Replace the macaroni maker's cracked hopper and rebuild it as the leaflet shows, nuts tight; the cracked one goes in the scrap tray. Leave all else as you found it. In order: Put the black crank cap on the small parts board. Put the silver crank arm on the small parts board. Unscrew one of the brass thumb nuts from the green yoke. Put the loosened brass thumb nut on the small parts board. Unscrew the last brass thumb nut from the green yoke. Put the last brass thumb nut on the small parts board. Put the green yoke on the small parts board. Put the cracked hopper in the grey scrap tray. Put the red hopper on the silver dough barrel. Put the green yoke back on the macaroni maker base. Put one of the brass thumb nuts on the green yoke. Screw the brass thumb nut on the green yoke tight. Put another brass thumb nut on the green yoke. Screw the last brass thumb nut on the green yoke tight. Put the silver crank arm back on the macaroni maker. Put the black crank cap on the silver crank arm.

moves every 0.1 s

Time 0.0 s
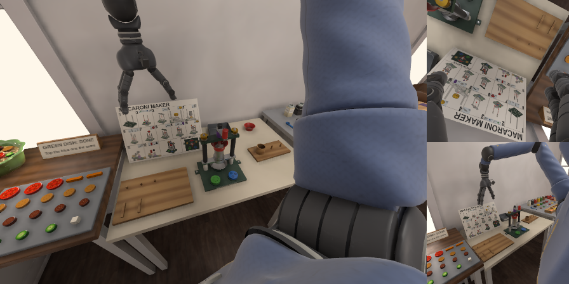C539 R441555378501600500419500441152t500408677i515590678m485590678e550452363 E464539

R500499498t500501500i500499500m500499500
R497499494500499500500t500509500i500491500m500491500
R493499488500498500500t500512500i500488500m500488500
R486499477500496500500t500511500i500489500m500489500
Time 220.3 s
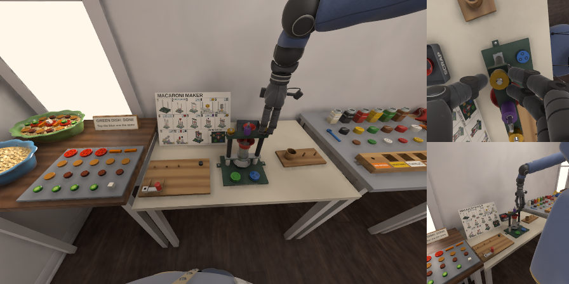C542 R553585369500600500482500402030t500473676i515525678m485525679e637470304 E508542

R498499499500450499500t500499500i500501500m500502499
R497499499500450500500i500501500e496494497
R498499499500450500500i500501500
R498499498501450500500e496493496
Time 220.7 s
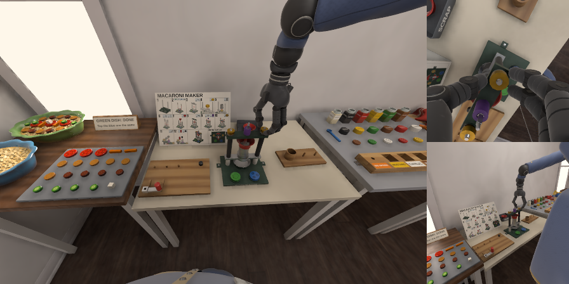C542 R553585369500600499553500415032t500472676i515526678m485527678e635466303 E508542

R498498499501451500500
R499498499501451500500
R498499498500450500500e495493496
R498499498500450499500
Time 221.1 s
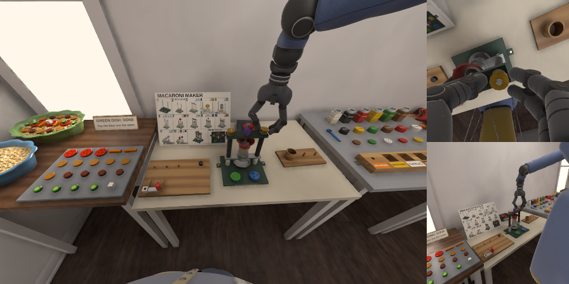C542 R552585369500600499596500473032t500472676i515526678m485527678e633463301 E508542

R498498498501450499500
R499499498501451500500e497493495
R500500498500451500500
R499501498500450500500t500503500i500497500m500497500
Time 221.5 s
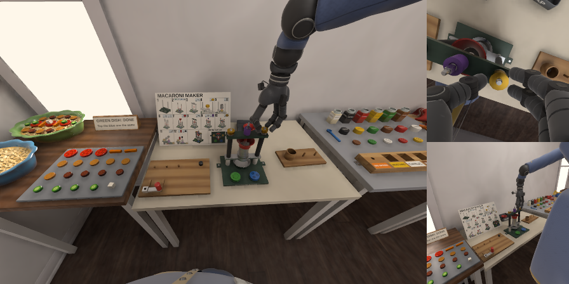C542 R553586369500600500590500544032t500472676i515526678m485527678e630459299 E508542

R499502498500450500500t500505500i500495500m500496500e495494497
R500502498500450500500m500496500
R500500498501461499500t500505500i500495500m500496500
R499499499501481500500t500499500i500499500m500496500
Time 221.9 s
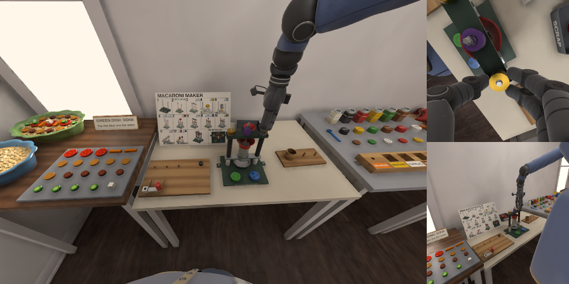C542 R553587368500600500547500588023t500476677i515522678m485522678e628456298 E508542

R499499499500507500500m500496500
R499499500500531500500t500504499i500497499m500499500e504506504
R498499500500545500500t500509497i500494498m500496498
R497499500500549500500t500513496i500491497m500494497
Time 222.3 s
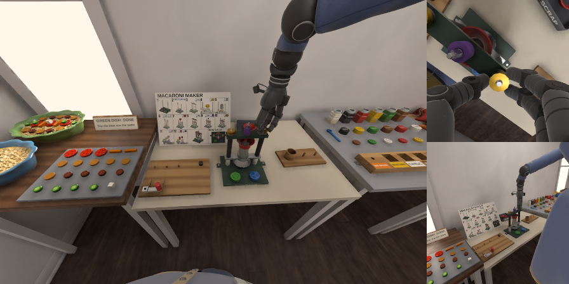C542 R553587368500600500582500558023t500476677i515521678m485521678e629458299 E508542

R498499500500550500500t500513496i500491497m500492497e507511506
R499498500500550500500
R499498500500550500500e507510505
R499499501500550501500
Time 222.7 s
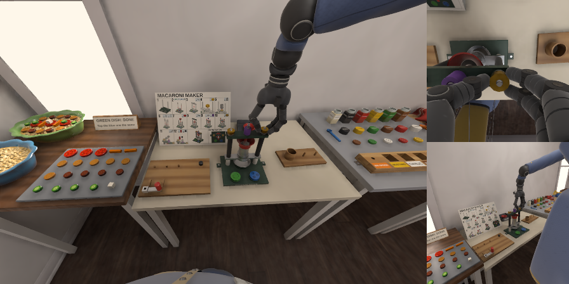C542 R552587369500600500599500488021t500477677i515521678m485521677e632462301 E508542

R499498501500550501500e507510505
R500498500500550500500
R500499500500550500500e505509505
R500499500500550500500
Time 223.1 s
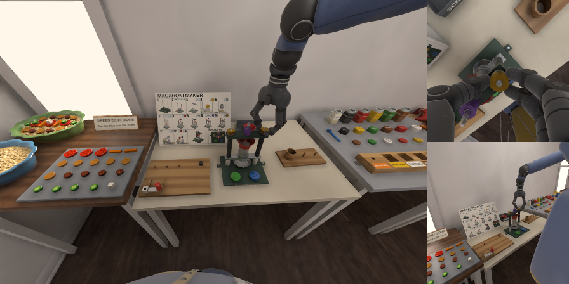C542 R553587369500600500565500424021t500477677i515521678m485521677e634466303 E508542

R500498500499549500500e506510505
R500498500499549500500
R500499500500550500500e507509503
R500499499500550500500
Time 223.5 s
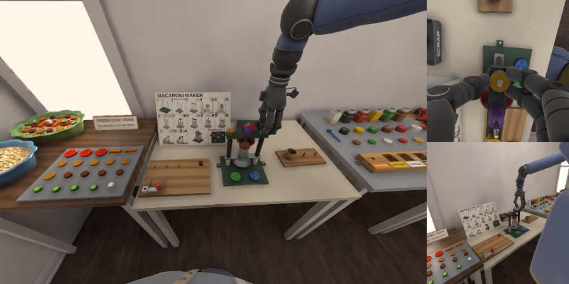C542 R553587369500600500497500400021t500477677i515521678m485521678e636469304 E508542

R500498499500550500500e507509503
R500499499500550500500
R500499499500550500500e506508502
R500498499500542500500t500507498i500494499m500495499
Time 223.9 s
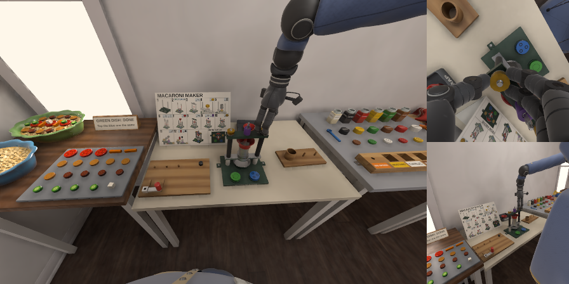C542 R553587369500600500431500427021t500478677i515522678m485522678e639472306 E508542

R499497499500523500500t500501500i500499500m500499500
R499496499500500500500t500499500i500501500m500501500
R499495499500475500500t500497500i500502500m500502500
R498495499500459500500t500496499i500503499m500503499e497493496
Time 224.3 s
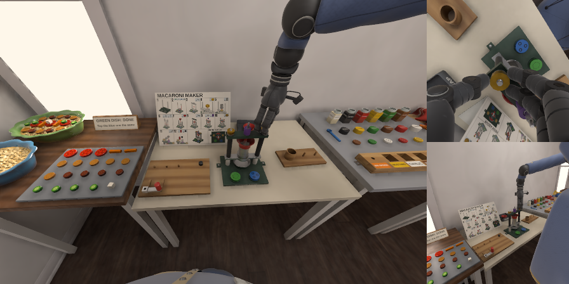C542 R553586369500600500441500420026t500475677i515524679m485523678e639473305 E508542

R498496500500452499500i500503499m500503499e495491496
R497498500501451499500t500497500m500503500e495493498
R497499499501450500500m500501500
R498499499500450500500e497493497
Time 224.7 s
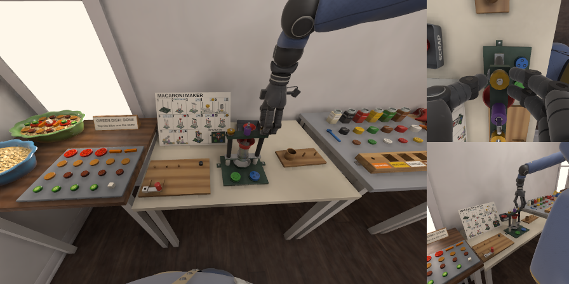C542 R553586369500600500509500400032t500472677i515526678m485526678e637469304 E508542

R498499499500450500500m500501500
R498498498501450499500e495492496
R498498498501450500500
R498498498500451500500e496493496
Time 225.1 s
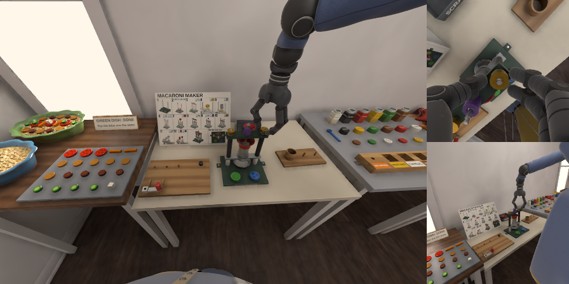C542 R553585369500600500574500433032t500472677i515527678m485527678e634465302 E508542

R499499499500451500500
R498499499501450499500
R498499498501450499500e495492496
R498499498500450500500
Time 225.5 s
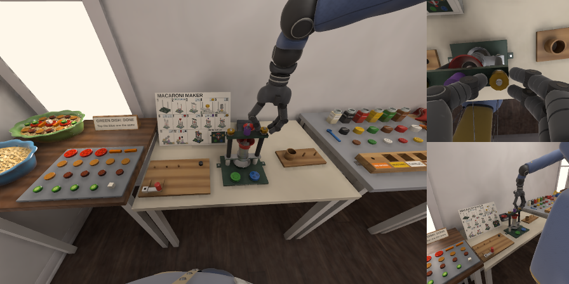C542 R552586369500600500600500500032t500472677i515527678m485527678e632462301 E508542

R499499498500451500500e496493495
R500500498500451500500
R499501498501450500500t500505500i500496501m500496501e495493496
R499502498501450500500
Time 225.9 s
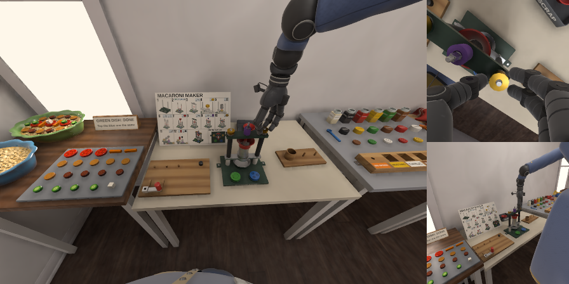C542 R553587368500600500574500567029t500474677i515525678m485526678e629458299 E508542

R500501498500454499500t500505500i500496500m500496500
R500500498500471499500t500501500i500494500m500494500
R499499499500489500500t500503499i500497499m500498499
Rt500507497i500495498m500495498
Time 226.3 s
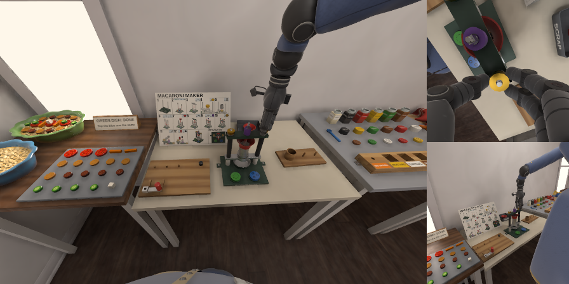C542 R553587368500600500546500589022t500476677i515521678m485521678e628456298 E508542

Rt500511496i500493497m500493497
R499499499500504500500t500510497m500494498
R498498500500521500500e502504502
R498498500500539500500t500509497i500493498
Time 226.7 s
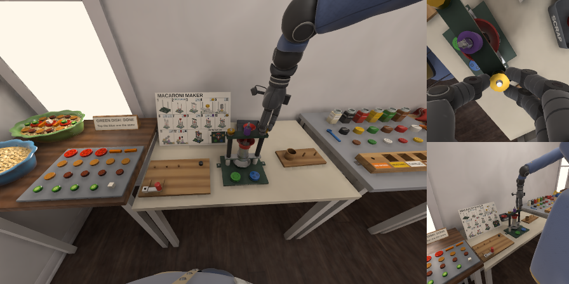C542 R553587368500600500563500578020t500478676i515520678m485520677e628457298 E508542

R498498500500548500500t500510497m500494499
R499498500500550500500t500510496i500492497m500493498e507510506
R499498501500550500500t500511496
R499498501500550500500e507509505
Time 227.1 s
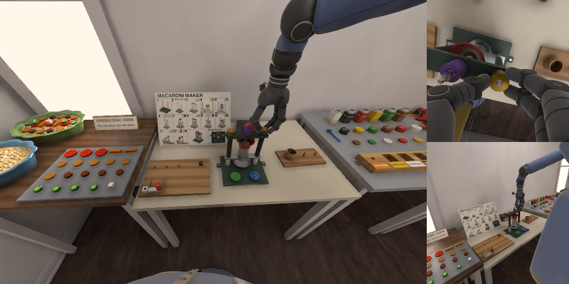C542 R553587369500600500599500515019t500478676i515520677m485520677e631461300 E508542

R499498500500550500500i500492498
R499499500500550500500e507510505
R499499501500550500500
R499498500500550500500e507510504
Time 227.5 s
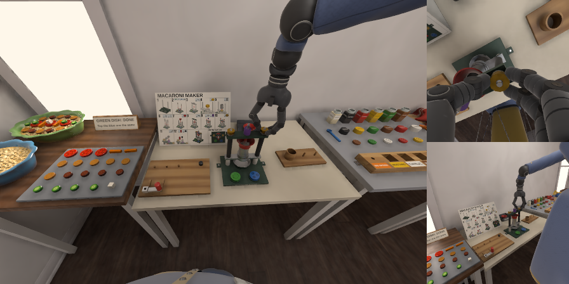C542 R553587369500600500583500445019t500478676i515520678m485520677e633464302 E508542

R500498500500549500500
R500499500500549500500e507510504
R500499500500550500500
R500498500500550500500e507509504
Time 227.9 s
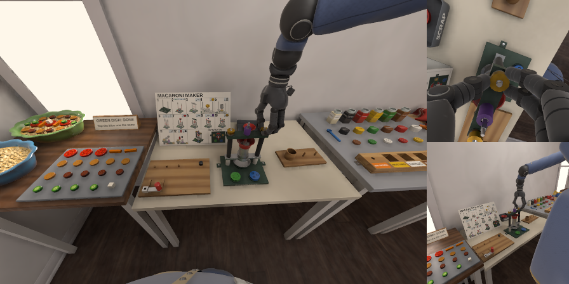C542 R553587369500600500525500403019t500478676i515520678m485520677e636468304 E508542

R500499500500550501500
R500499499500550500500e507509503
R500498499500550500500
R500499499500550500500e505508503
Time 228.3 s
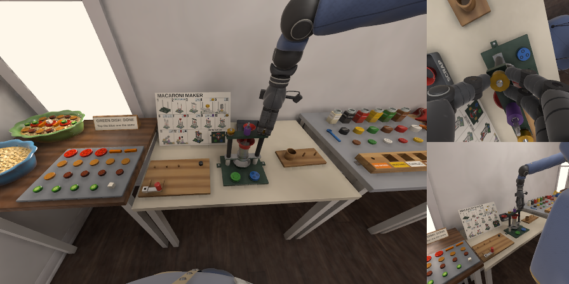C542 R553587369500600500453500412019t500479676i515520678m485520678e638472305 E508542

R500499499500548500500t500509497i500493498m500494498
R500498499500533500500t500504499i500497499m500497499
R499497499t500499500i500501500m500501500
R499495499500487500500t500498500i500502500m500502500e499497497
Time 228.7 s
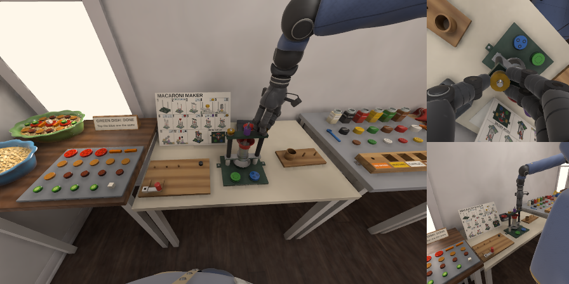C542 R553587369500600500424500434022t500478677i515522678m485522678e639474306 E508542

R498494499500465500500t500496500i500503500m500503500e496492496
R498495499500454499500t500496500i500503500m500503500e496492496
R498497500501451499500t500496500i500503500m500503500e496494497
R498499500501450500500i500503500m500502500
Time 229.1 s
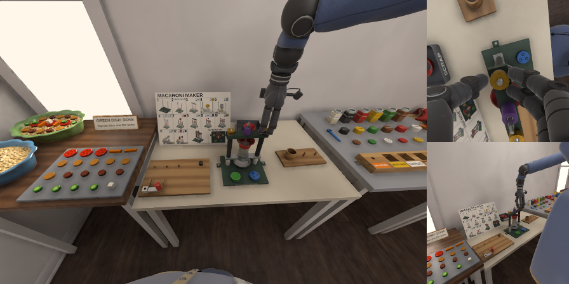C542 R553585369500600500482500402030t500473677i515525678m485525678e637470304 E508542

R498499499500450500500e497493497
R498499499500450500500m500501500
R497498499500450499500
R497499498501451499500e495493496
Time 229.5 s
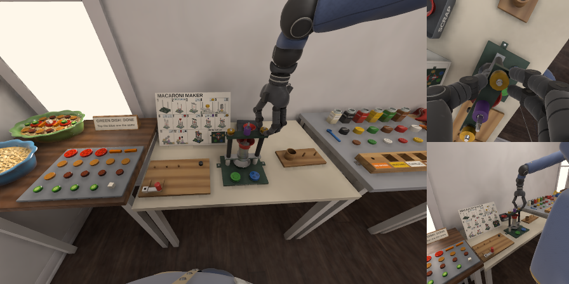C542 R553586369500600499553499415032t500472677i515527678m485526678e635467303 E508542

R498498498501451500500
R499498498500450500500e497493495
R499499498500450500500
R498499499501450500500e495492496
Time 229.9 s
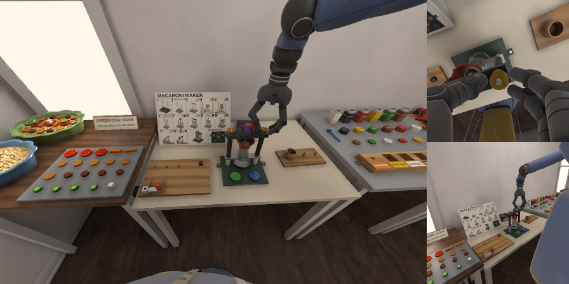C542 R553586369500600500596500473032t500472677i515527678m485526678e633463301 E508542

R498499498501451500500
R498498498500451499500
R499500498500450499500e495493497
R499501498500450500500t500503500i500496500m500497500
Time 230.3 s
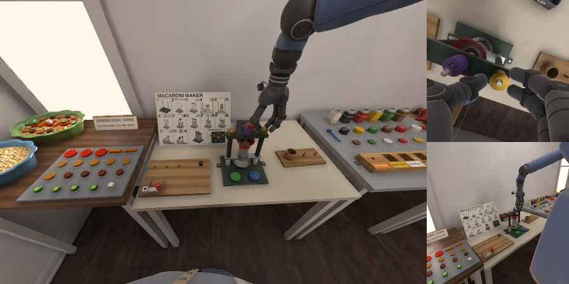C542 R552586369500600500589500545032t500472677i515527678m485526678e630459300 E508542

R500501498500450500500t500505500i500495500m500495500e496494496
R500502498500450500500i500495500
R499501498501462500500t500505500i500495500m500495500
R499500499501481500500t500502500i500499500m500499500
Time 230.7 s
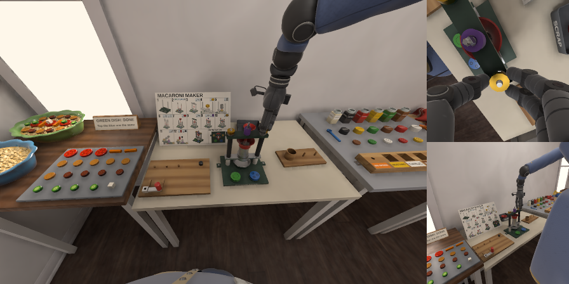C542 R553587368500600500547500588023t500476677i515522679m485523678e628457298 E508542

Rt500506498i500496498m500496498
Rt500510496i500492497m500493497
Rt500512495i500491497m500492497
R499498499500511500500t500517493i500487496m500487496e500501501
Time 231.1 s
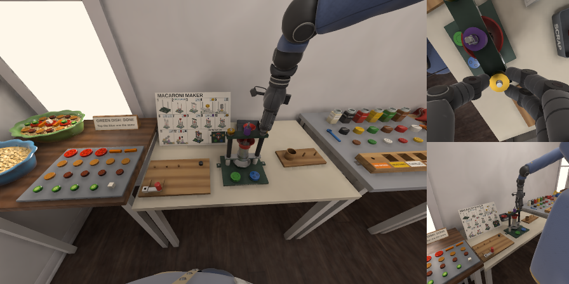C542 R553587368500600500547500588021t500477676i515521678m485522678e628457298 E508542

R499498500500531500500t500522490i500484494m500483494
R498498500500545500500t500522490i500484494
R499498500500549500500t500523490i500484494m500482494e507510506
R499498500500550500500
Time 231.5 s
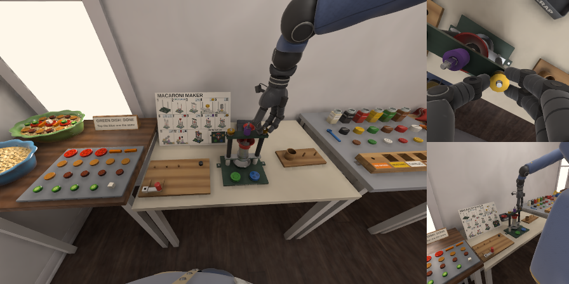C542 R553587368500600500591500542019t500478676i515519677m485521677e630459299 E508542

R499498500500550500500e507510505
R499498500499550501500
R499498500500550501500e507510505
R499498500500550500500
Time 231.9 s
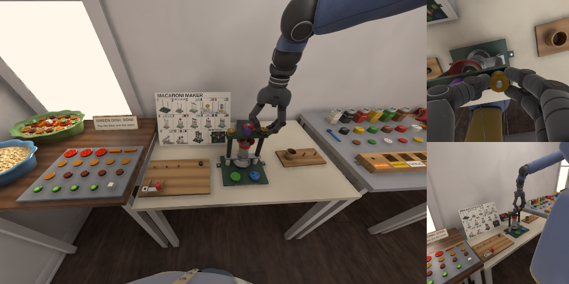C542 R552587369500600500595500470019t500478676i515518677m485521678e632463301 E508542

R499498500500550500500e506509505
R499498500500550500500
R500498500500550500500e507510504
R499498500500549501500
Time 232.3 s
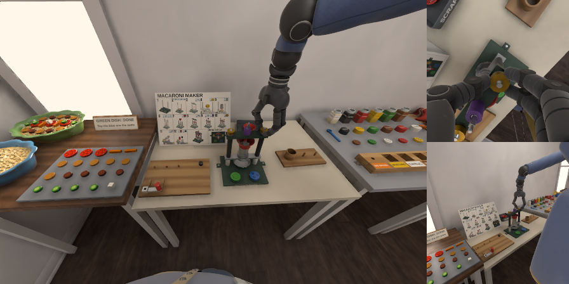C542 R553587369500600500550500413018t500479676i515518677m485521678e635467303 E508542

R500498499500549501500e507510503
R500498499500550500500
R499498499500550500500
R499498499500550500500e506509503
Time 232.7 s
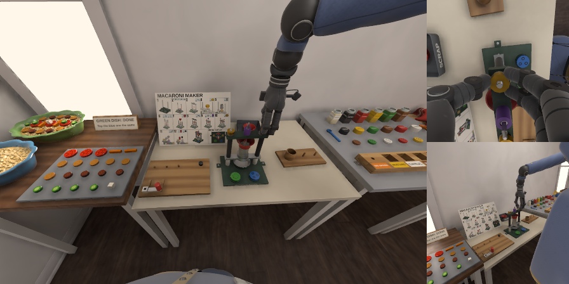C542 R553587369500600500479500402018t500479676i515518677m485521678e637471305 E508542

R499498499500550500500m500481493
R499498499500550500500e505508503
R498498499500543500500
R497498500500524500500
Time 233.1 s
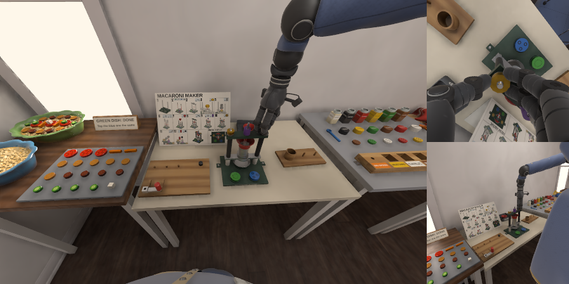C542 R554587369500600500425500434018t500479676i515517677m485522678e639473306 E508542

R499499500500488500500
Ri500487495m500479492
hold
hold
hold
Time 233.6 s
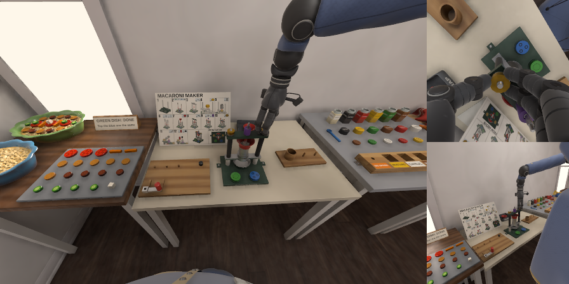C542 R554587369500600500435500424017t500480675i515518677m485521678e639474306 E508542

Rt500512496i500492497m500489496
Rt500501500i500499500m500499500
Rt500499500i500501500m500501500
Rt500497500i500502500m500502500
Rt500496500i500503500m500503500
Ri500503500m500503500
Ri500503500
Rm500502499
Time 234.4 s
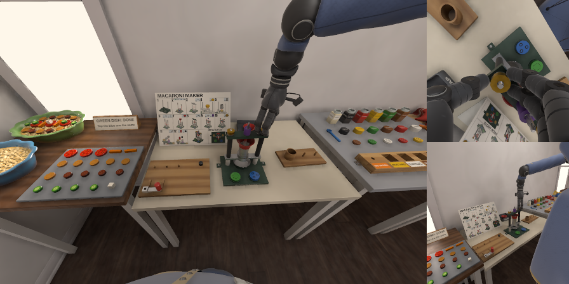C542 R554588369500600500435500424028t500475676i515523678m485527678e639474306 E508542

hold
Rt500499500i500502500
R498494499t500498500i500502500
R498486499i500503500e499493494
R498475498500499500500m500499500e497488490
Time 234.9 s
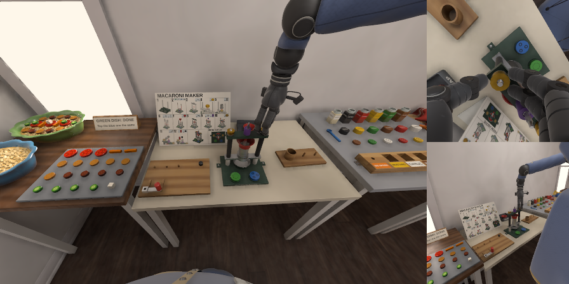C542 R554585369500600500435500424031t500473676i515525678m485527678e639472305 E508542

R496463497500497500500t500499500e495483487
R488458495500495500500e487473484
R476463492500494499500e476466486
R463475488500493499500e472473495
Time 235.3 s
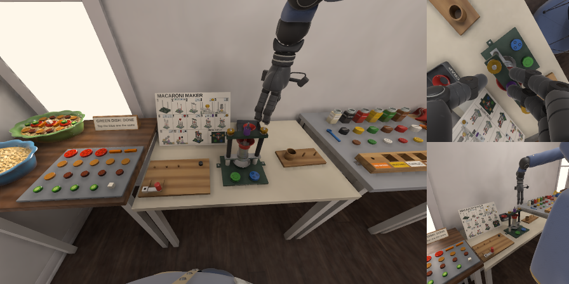C542 R549570367500600500440500420032t500472676i515527678m485526678e632461299 E508542

R451489484500492500500
R445502481500491500500e476501523
R443510480499491500500e474505529
R444516481499491501500e470504528
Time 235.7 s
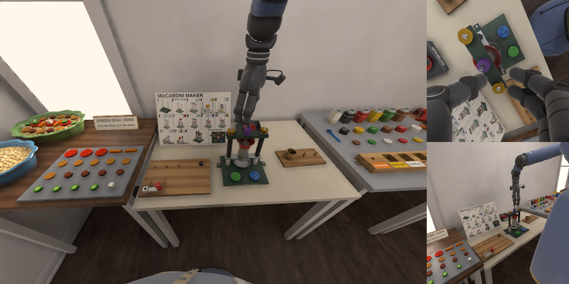C542 R527569360501600500451501413032t500472676i515527678m485526678e620457306 E508542

R444519481500491501500
R444521480500491501500
R445523480500491501500e462507529
R445523481500491501500e459507527
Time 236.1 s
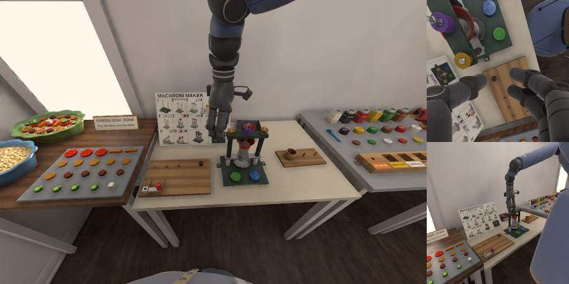C542 R504578353501600500463501407032t500472676i515527678m485526678e603458318 E508542

R445523481500491501500e457509526
R446524481500491501500e455511526
R446524482500492501500e453511524
R446525482500492501500e451512523
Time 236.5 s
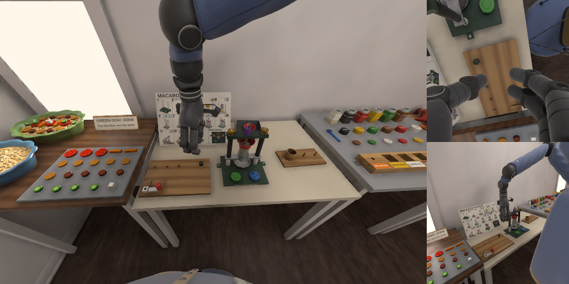C542 R481589345501600500475500403032t500472676i515527678m485526678e582461328 E508542

R447525482500491501500e450514521
R447526482500491501500e449516519
R447527481500491501500e447517516
R448529482500491501500e447519514
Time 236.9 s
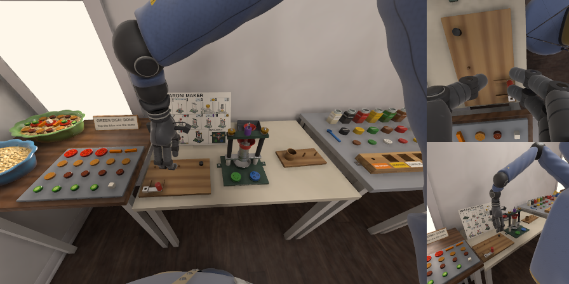C542 R459600338501600500488500401032t500472676i515527678m485526678e558466336 E508542

R450531483500491501500e447520512
R455533485500492501500
R463534488501493501500
R473531491501494501500
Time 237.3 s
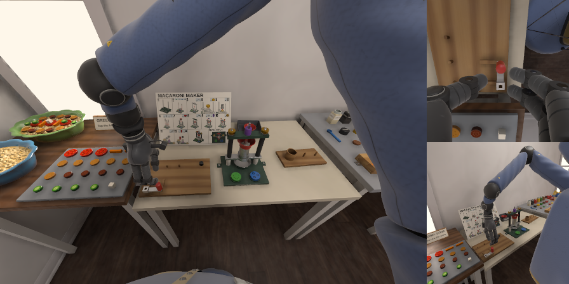C542 R441614332501600500500500400032t500472676i515527678m485526678e536475340 E508542

R485525495500495501500
R494516498
hold
hold
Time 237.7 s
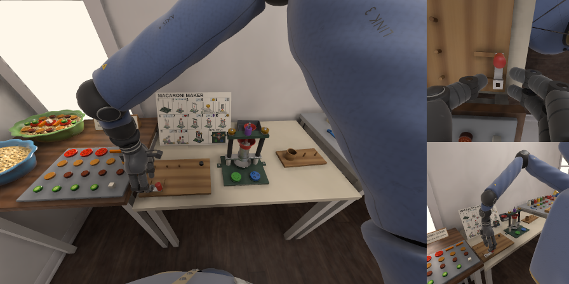C542 R436622330500600500505500400032t500472676i515527678m485526678e530480342 E508542

hold
hold
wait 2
R501500499
hold
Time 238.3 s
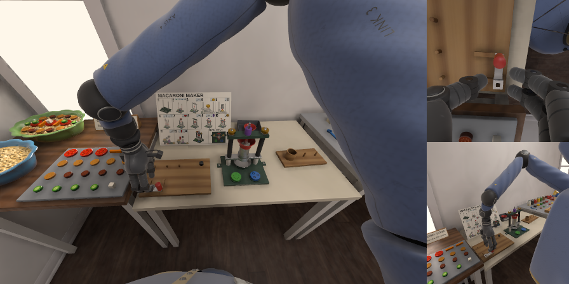C542 R437622330500600500505500400032t500472676i515527678m485526678e531480342 E508542

R501499500
hold
R500499499
hold
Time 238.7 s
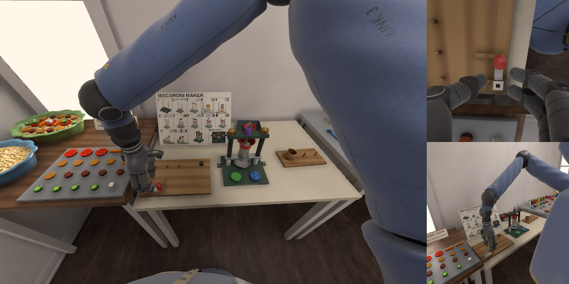C542 R437622330500600500505500400032t500472676i515527678m485526678e531480343 E508542

R499505498500499500500
R498512498e494506503
R498521498
R499526499
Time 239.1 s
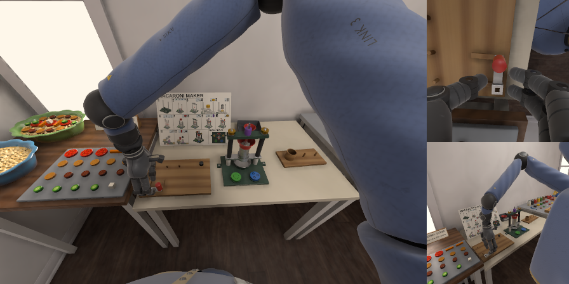C542 R436629330500600500506500400032t500472676i515527678m485526678e529483344 E508542

R500524499
R500516499t500502500i500498500m500498500
R500510499t500510500i500490500m500490500
R500508499t500504499i500497499m500497499
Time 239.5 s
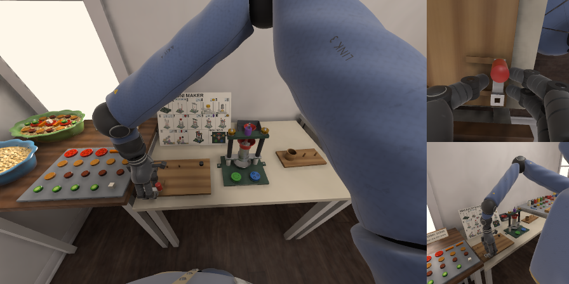C542 R436636330500600500506500400023t500477676i515522678m485522678e526489346 E508542

R500505499t500501500i500499500m500499500
Rt500504501i500496501m500496501
Rt500503501i500497501m500497501
Ri500494500m500494500
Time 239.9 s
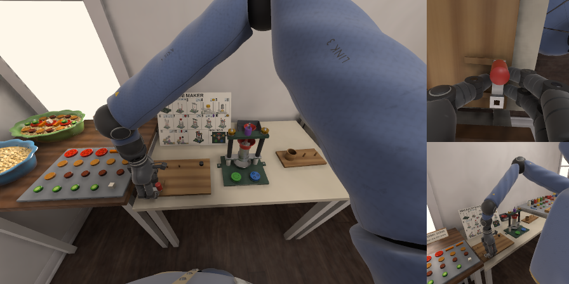C542 R436637330500600500506500400017t500480677i515520678m485519678e526490347 E508542

Rt500505500i500494500m500494500
Rt500501500m500498500
Rt500507497i500496498m500496498
Rt500516493i500489495m500489495
